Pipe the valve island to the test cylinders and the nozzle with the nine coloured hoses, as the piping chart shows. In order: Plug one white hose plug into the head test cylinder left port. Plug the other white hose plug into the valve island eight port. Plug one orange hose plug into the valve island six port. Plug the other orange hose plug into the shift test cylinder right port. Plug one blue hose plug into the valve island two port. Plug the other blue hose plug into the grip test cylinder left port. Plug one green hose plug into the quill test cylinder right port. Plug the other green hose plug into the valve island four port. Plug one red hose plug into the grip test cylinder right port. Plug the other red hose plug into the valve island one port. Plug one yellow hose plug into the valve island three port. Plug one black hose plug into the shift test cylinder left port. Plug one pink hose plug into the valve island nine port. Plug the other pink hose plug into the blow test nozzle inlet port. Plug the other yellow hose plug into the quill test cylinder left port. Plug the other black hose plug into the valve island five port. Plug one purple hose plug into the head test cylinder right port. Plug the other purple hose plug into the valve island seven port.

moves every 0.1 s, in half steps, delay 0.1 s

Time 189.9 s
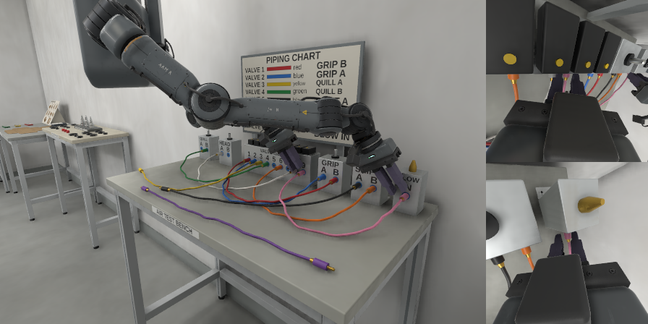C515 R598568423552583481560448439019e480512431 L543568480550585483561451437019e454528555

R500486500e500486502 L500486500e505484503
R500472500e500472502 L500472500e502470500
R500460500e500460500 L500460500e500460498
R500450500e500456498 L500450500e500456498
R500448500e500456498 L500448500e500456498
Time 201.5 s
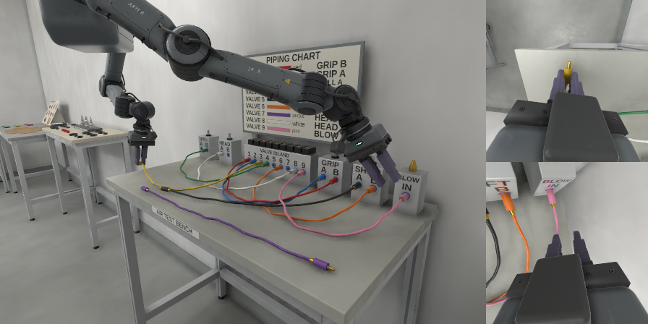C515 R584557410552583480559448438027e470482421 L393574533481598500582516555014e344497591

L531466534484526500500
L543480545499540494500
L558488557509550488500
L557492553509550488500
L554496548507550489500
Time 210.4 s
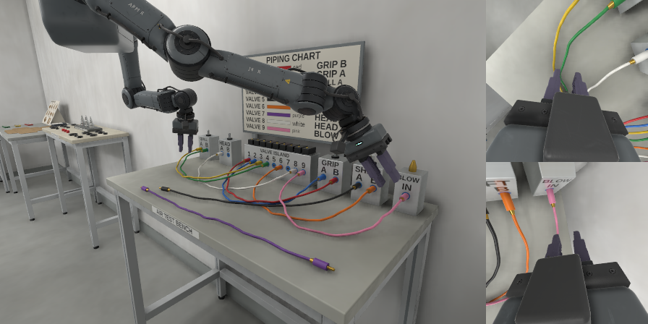C515 R584557410552583480559448438027e470482421 L439564541489598518599512499027e376509588

R505500512500498500500 L499500504500498500500 B500500497
R510500527500496500500 L496500507500496500500 B500500491
R516500537500496500500 L491500510500494500500 B500500487
R519500542500494500500 L489500512500494500500 B500500485
R519500542500494500500 L491500510500494500500 B500500485
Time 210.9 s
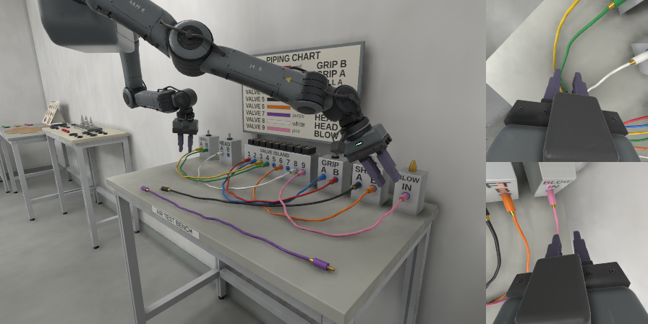C515 R585556410552583480559448438027e471479423 L438564541488598518599512500027e377509589

R513500532500496500500 L494500509 B500500487
R509498521500496500500 L497500505500498500500 B500500491
R502502509
hold
hold
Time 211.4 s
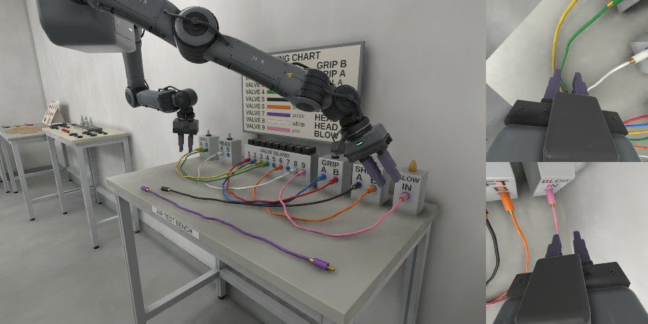C515 R585557410552583480559448438027e474472426 L439564541489598518599512499027e379508590

hold
hold
R500498500
Re487526487 L500498500e501506502
Re480544481 Le505516505
Re480550479 Le506522508
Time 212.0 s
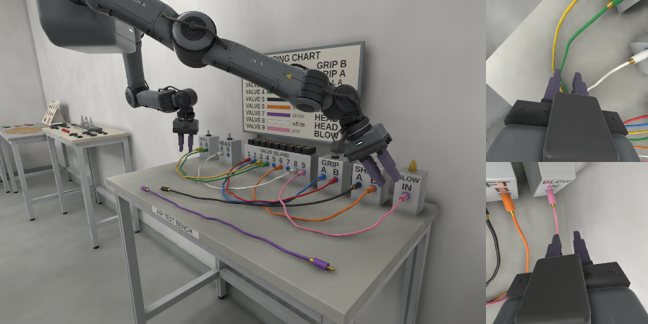C515 R584556410552583480559448438027e473474425 L439564541489598518599512499027e379509590

Re482548481 Le506526508
Re487540485 L500500500e507524506
R500500500e492528490 Le505518503
R500502500e497514495
hold
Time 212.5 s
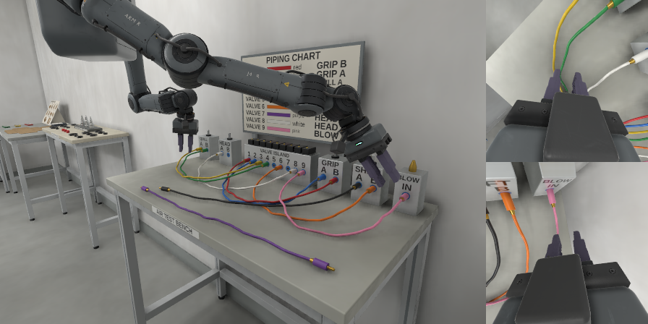C515 R584557410552583480559448438027e469486421 L439564541489598518599512499027e381515592

hold
hold
L499502485500492502500
L498504467500482502500
L497506442499472504500
L496506423499462506500
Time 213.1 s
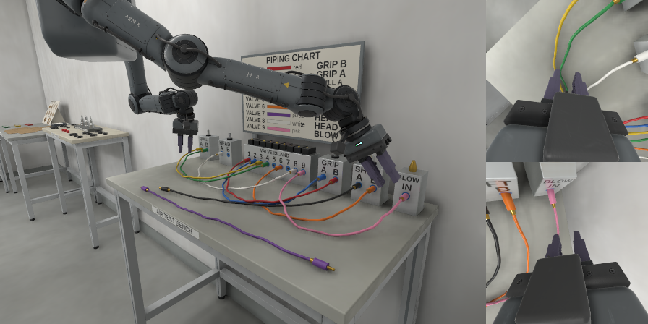C515 R584557410552583480559448438027e469486421 L439565537487598517599513505027e382516590

L496506406498454508500e498524405
L495506400500450508500e471522380
L492508397500450510500e483514391
L493508400498448508500e506506415
L497508401499448506500
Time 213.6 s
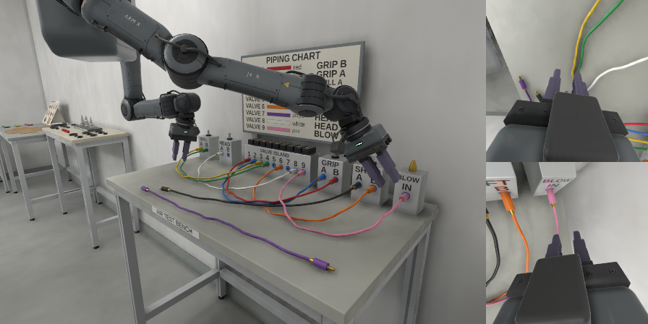C515 R584557410552583480559448438027e469486421 L437567512473596508586520546027e382522564

L495508400498450508500
L494506406498454508500
L493506416499458506500
L496506439499470504500
R500500500 L496504464500482502500e507498479
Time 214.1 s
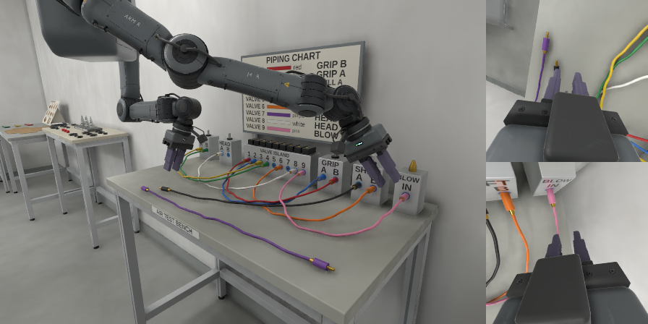C515 R585557410552583480559448438027e469486421 L436569486466594493555526579027e385521546

L498502483500490502500e506500493
L501500496
hold
hold
hold
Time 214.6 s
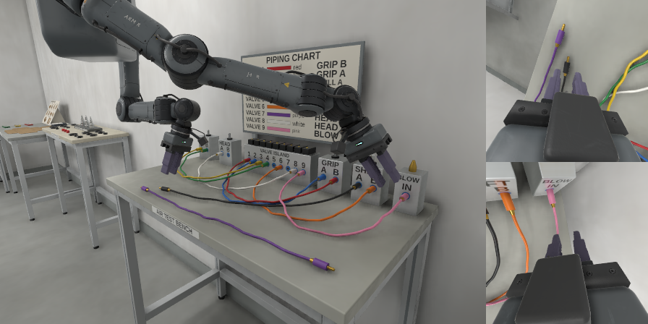C515 R585557410552583480559448438027e469486421 L435569481466593490547527584027e387521543

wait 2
L497510497507500496500
L494520492515500489500e533502518
L493528488522498487500e551500518
L495532488526498486500e558498508
L494536490522498487500e546496497
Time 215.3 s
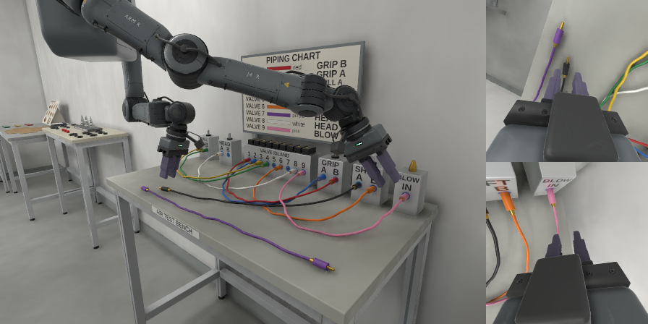C515 R584557410552583480559448438027e469486421 L434573479472596499548515586027e393521546

L495536495514498491500e528494488
L497534497507500496500e508496483
L499530498502500499500e498498483
L498518500
L500506500
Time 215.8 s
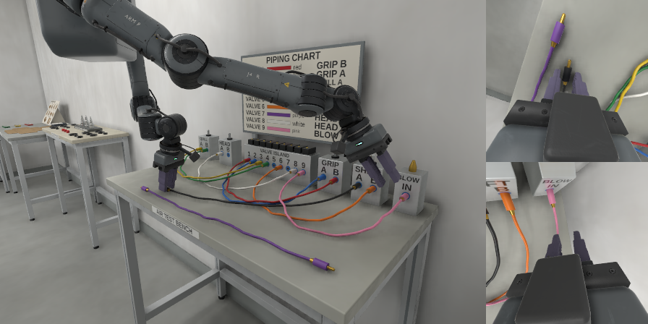C515 R585557410552583480559448438027e469486421 L433583478479597511548500588027e399520543

hold
L500500500500500500474
hold
hold
hold
hold
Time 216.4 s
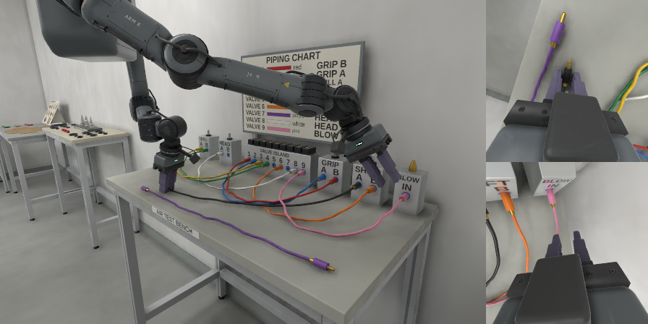C515 R585557410552583480559448438027e469486421 L433583478479597511548500588016e399520542

hold
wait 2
L500484498496500499500
L501464496488500499500e505502515
L503450495471500499500e480506522
L510444494461500501500e448508519
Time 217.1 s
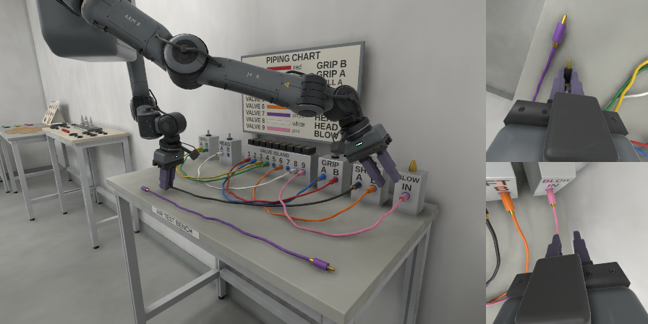C515 R584557410552583480559448438027e469486421 L433579477480598507548504588014e399520544

L526448502468512496500e464506514
L549458510482526490500
L567474514496538483500
L573488520505546481500
L575496522507548479500
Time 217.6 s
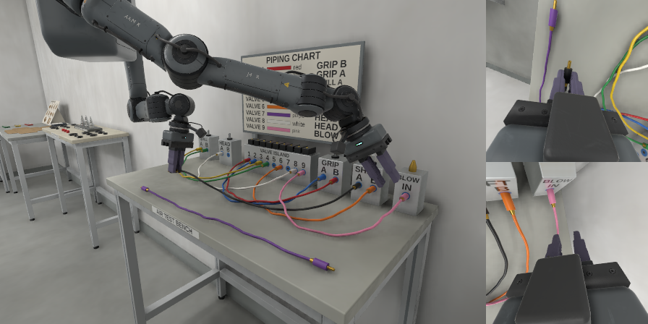C515 R585557410552583480559448438027e469486421 L443567479485598488564519575014e396521549

L575498522508546477500
L575496520508546477500
L575496520507548479500
L575496520507548479500
L575496520508548477500
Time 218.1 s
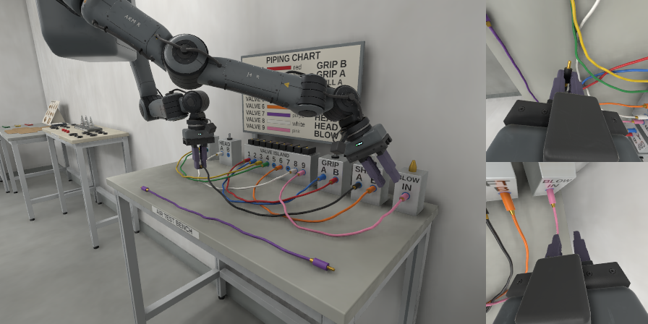C515 R585557410552583480559448438027e469486421 L464566484502600499592499538014e407520551

L576496518508548477500
L576496518507548479500
L576494518507548479500
L576494518508548477500
L576496518506548477500
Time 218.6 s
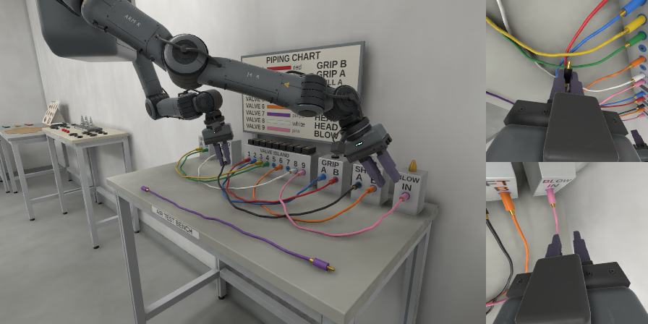C515 R585557410552583480559448438027e469486421 L485565490522597500597478492014e413519554

L576496516505548479500
L575494514507548479500
L573494513508546477500
L567500514507542479500
L556508513504536482500
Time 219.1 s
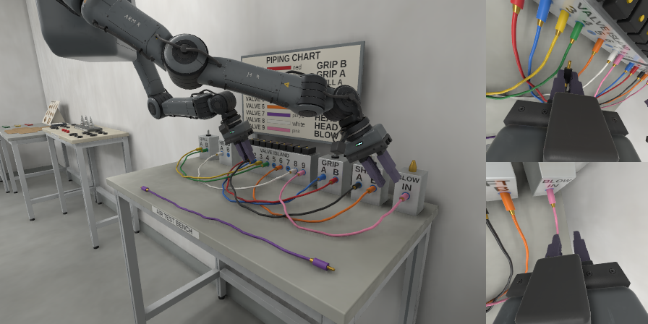C515 R585557410552583480559448438027e469486421 L506564494541591492576461448014e415518556

L547520511502522490500e514494501
L538532511e519492496
L531534509
L519530507
L509518504
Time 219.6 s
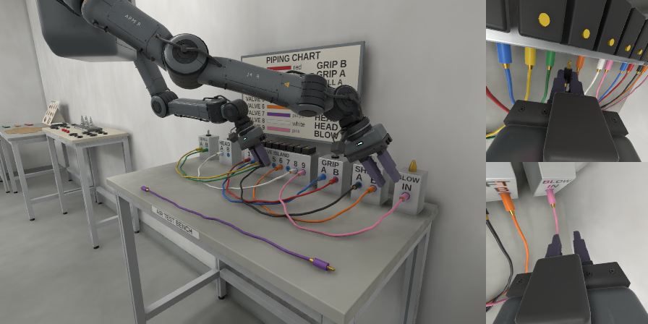C515 R585557410552583480559448438027e469486421 L519570497546588487563457435014e419517555

hold
hold
hold
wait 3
L505502505
L508502510
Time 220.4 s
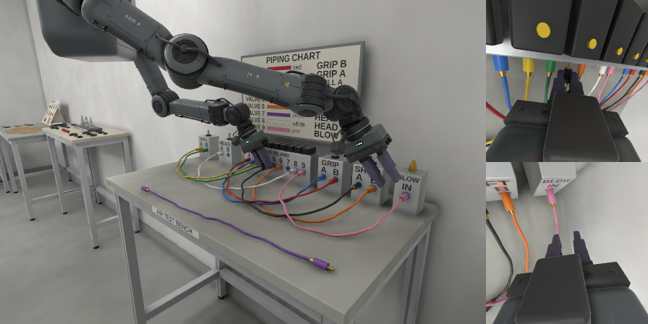C515 R585557410552583480559448438027e469486421 L520572498546588487563457435014e420516555

L509500513
L511500513
L511500513
L513500513
L513500513502498499500
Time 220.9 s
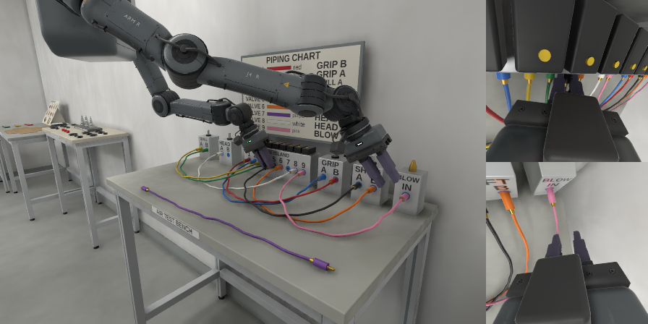C515 R584557409552583480559448438027e469486421 L522573500546588486563457435014e420516555

hold
hold
hold
L514498518
L519498525503496497500
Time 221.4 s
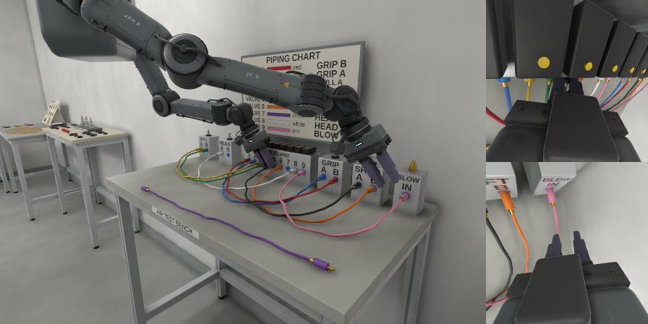C515 R584557409552583480559448438027e469486421 L522573500546588487563458435014e421516555

L527498535
L533496543505494495500
L528496538
hold
L516498520502496499500
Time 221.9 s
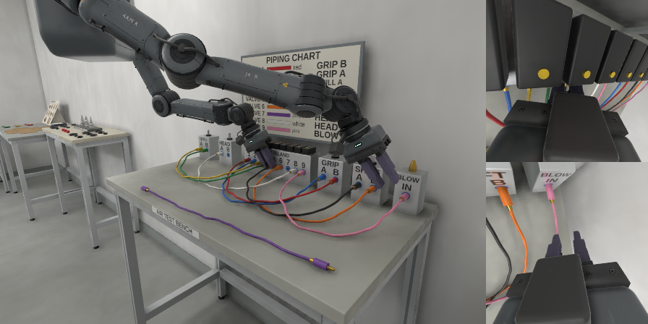C515 R583557408552583480559448438027e469486420 L524573502546588487562457435014e421516556

L503500503500498500500
L497500495500500500500
L495502495
L500500500
L503500505502500500500
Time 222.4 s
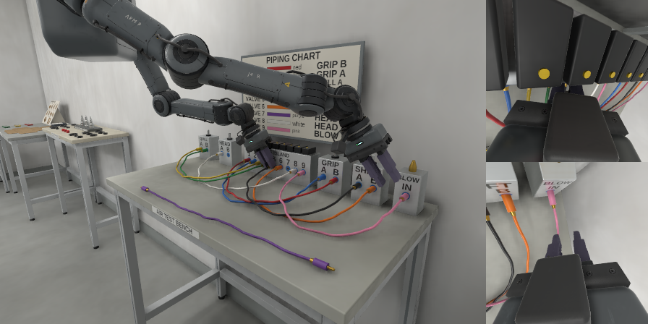C515 R585557410552583480559448438027e469486421 L524573501546588487563457435014e421516555

L504500507
hold
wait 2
L501500502500500500500
hold
hold
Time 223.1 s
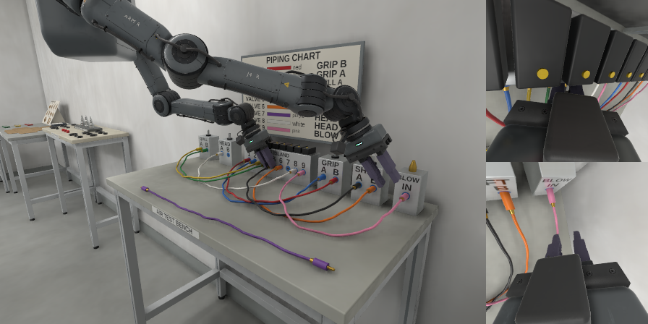C515 R584557410552583480559448438027e469486421 L523573501546588487563458435014e421516555

hold
L500500500
hold
hold
hold
L500500500500500500510
L500500500500500500505
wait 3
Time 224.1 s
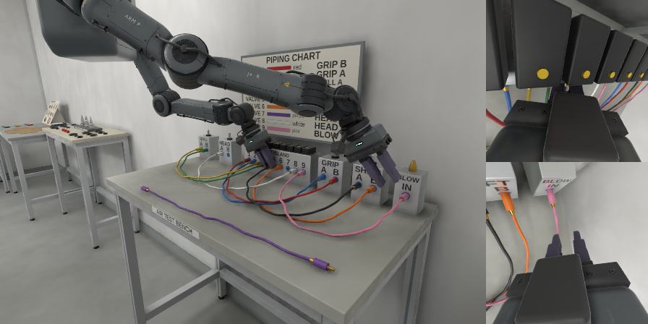C515 R585557410552583480559448438027e469486421 L523573501546588487563458435014e421516555

hold
R499500498500502500500 L498496501
R490502491504508501500 L489482502500498500500
R479506485506516499500 L473468502499492504508
R465512473510528500500 L448460496499478512500
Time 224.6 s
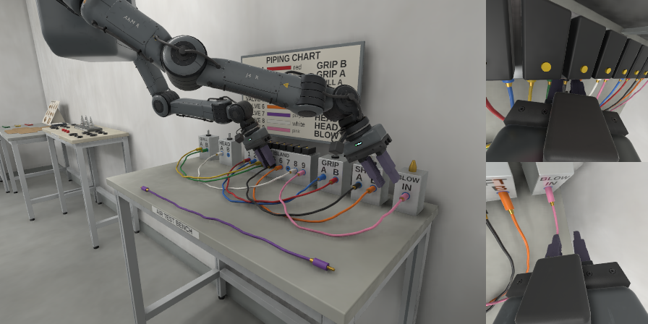C515 R583557408551583480556449435027e468487420 L522570502546588488564458436019e420516555

R455514465516536500500 L422464490502466519500
R450514459518542500500 L403480483503458523500
R446516458516544500500 L387500481502454527500
R446518458516544500500 L379508479502452527500
R444518458518546500500 L378510479502450527500
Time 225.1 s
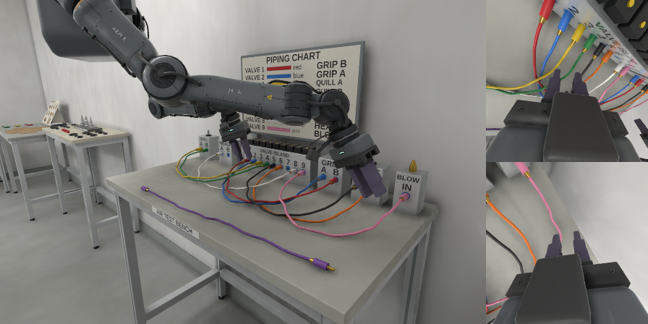C515 R570561398543587475528461412027e458497416 L497564498529596501589473463027e415518557

R446514458518546500500 L380510478502450527500
R446516460518544500500 L380508476502452527500
R446516460518544500500 L380508476502452527500e476506490
R446516460518544500500 L378508475502450527500
R446514458518544502500 L378508475502452527500
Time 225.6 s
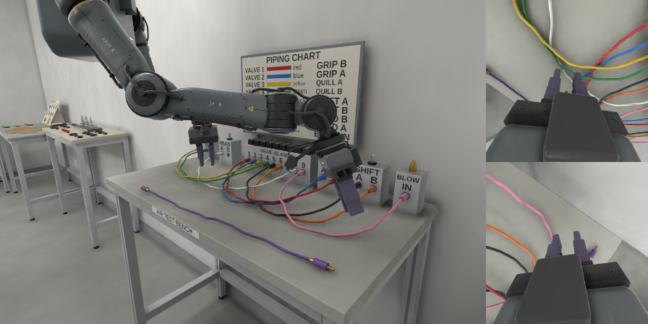C515 R555565387532591475487478403027e449504416 L464566492502600510600497508027e411519557

R446512458518544502500 L379506473502452527500
R448510461516546500500 L379508473502452527500
R447508463516544500500 L381508474500452525500
R449508463516540502500 L393508476501456523500
R455506467514536501500 L409508478501464521500
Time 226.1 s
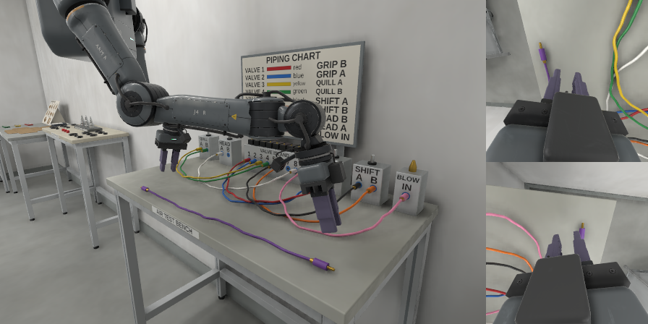C515 R540568376522596480447494415027e443508417 L430568484474597504583520551027e399521554

R469502476510528500500 L436506483501474515500
R480502487508518500500 L461502491500484510500
R493500494 L484500498
L496500499
hold
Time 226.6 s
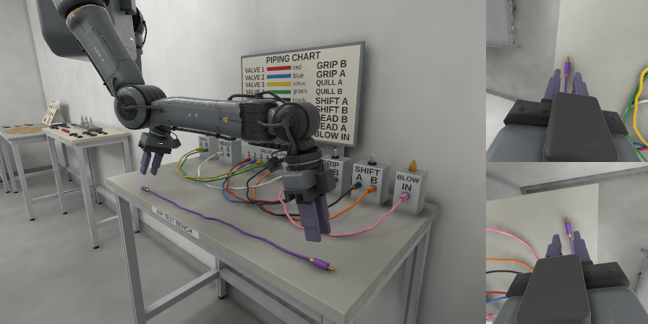C515 R533569371518597484432501426027e441510418 L418569481464593499571528565027e390522552

R500500500
hold
hold
hold
R501500502
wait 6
R500510498 L499510498508496494500
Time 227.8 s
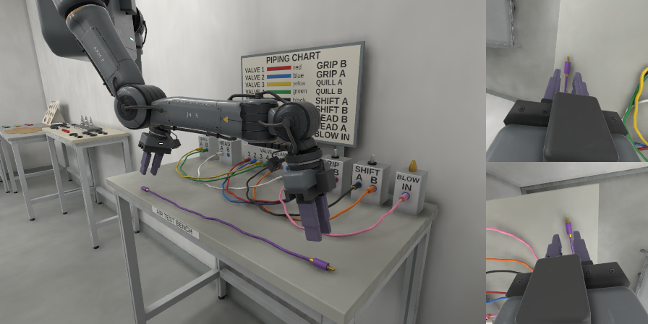C515 R534569372518597484433500426027e442510418 L418569481464593499571528565027e390522552

R499524496 L495520497515492487500
R499536494 L491526494519490482500
R499544494 L492532492522490478500
R499542496 L495536495519492482500
R500536498 L497536497513492487500
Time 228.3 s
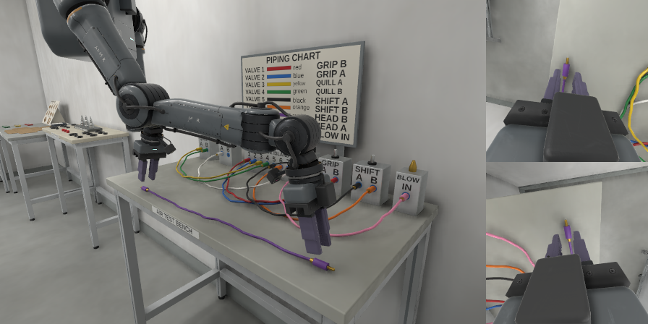C515 R534576370518597484433500426027e443509417 L416575480476597511569509572027e396522552

R500528500 L494536499508496494500
R500522500 L498532500e495500485
R500512500 L498518500
R500504500 L500504498
hold
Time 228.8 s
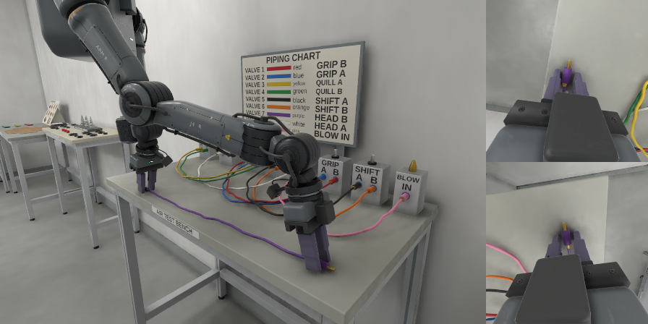C515 R534583370518597484433500426027e445508417 L415583480481597517567500575027e397521549

R500502500500502502474 L500500500500500500473
R500500500
hold
hold
hold
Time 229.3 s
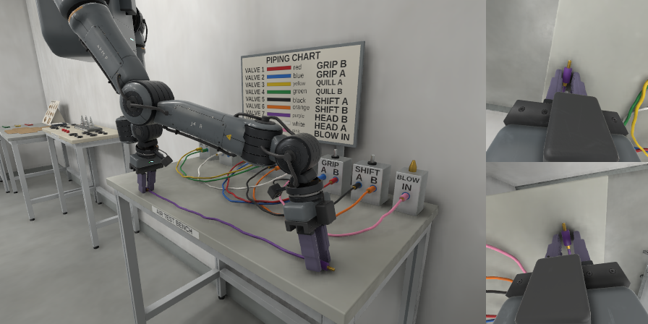C515 R534583370517597484432500427021e445507417 L415583479482597517567500574015e397521549

hold
hold
hold
R500482500500498500500 L500484500496498499500
R500462500500494500500 L500466498488498499500
R500442510500484500500 L501456494471498501500
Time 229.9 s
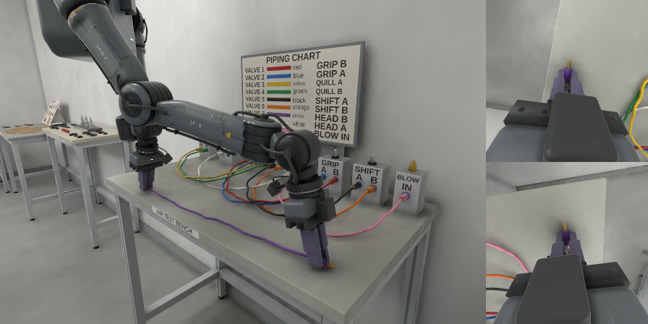C515 R534580370518597484433500426014e445508417 L415581479482597514566502575014e397521550

R499430529500472500500 L503452495458498502500
R497446563502464500500 L513450507459504498500
R496468596502460500500 L525454523470514495500
R495484614501458502500 L543470545487530493500
R495492616501458502500 L553484562502544490500
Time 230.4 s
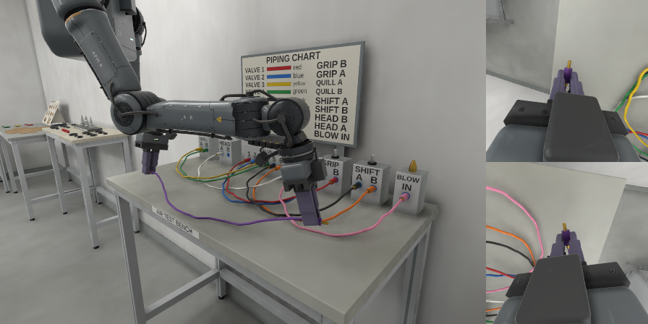C515 R533567386522597490458500409014e437513422 L420568482482597485571524566014e384522559

R497496615502458500500 L559492570509552488500
R495498616502458500500 L559494570509552488500
R493498617502458500500 L558496569509552488500
R495496616502458500500 L558496569509552488500
R495496616502460500500 L559496570509550488500
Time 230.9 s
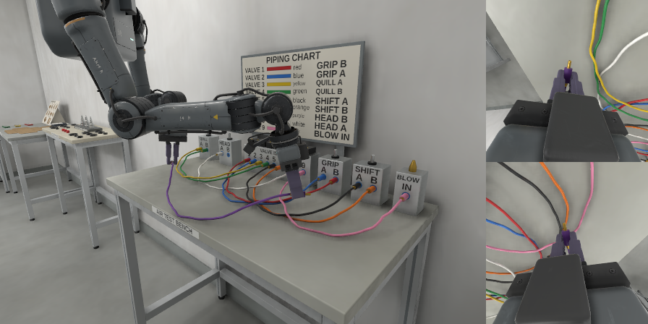C515 R531566419523597500498501400014e430517433 L436566501490599499596510525014e393521571

R495496616502460500500 L562496568509550488500
R493496616502458500500 L560496568510552486500
R493496616502458500500 L560496568510552486500
R493496616502458500500 L560494568509550488500
R493496614502458500500 L560494566509550488500
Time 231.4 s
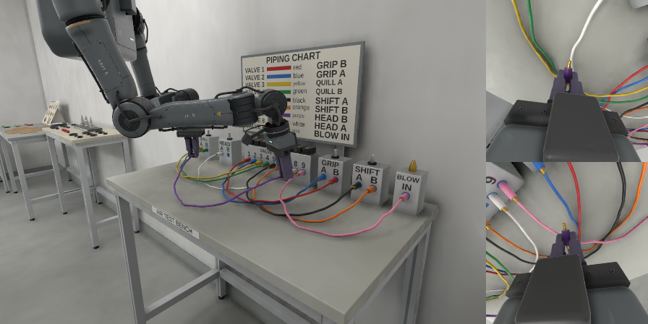C515 R530565451521597510537502407014e428518443 L453565520505599510597498476014e396519583

R494496612502460500500 L560496566510552486500
R493498607502462500500 L558496565509550488500
R495504591502468500500 L554500558509546488500
R502510570502474500500 L548508548507540489500
R507524549 L540520538503524495500
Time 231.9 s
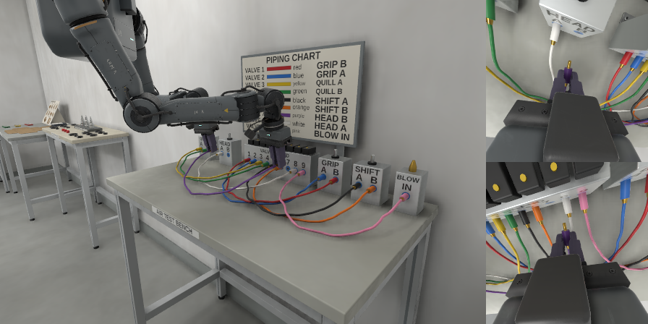C515 R528565479516597518567503425014e431516451 L469564538521597512575492434014e391517590

R511534533500496500500 L530532528500508498500
R512534519 L521536517500502498500
R512528511 L515532514
R507516506 L508518508
hold
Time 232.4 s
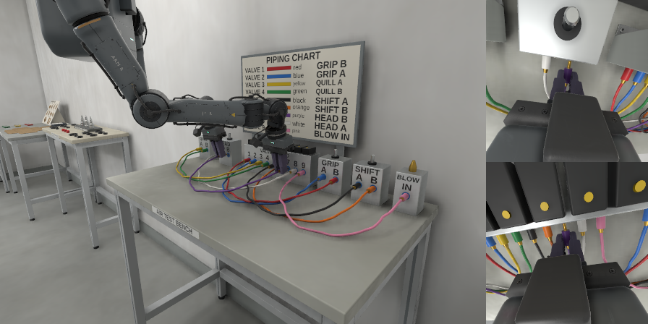C515 R531573487515597518570503428014e436513452 L475572544524596512570491429014e385519584

hold
L500500500
hold
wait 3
R503500505500500498500 L505500503
R506498510502500499500 L511500507
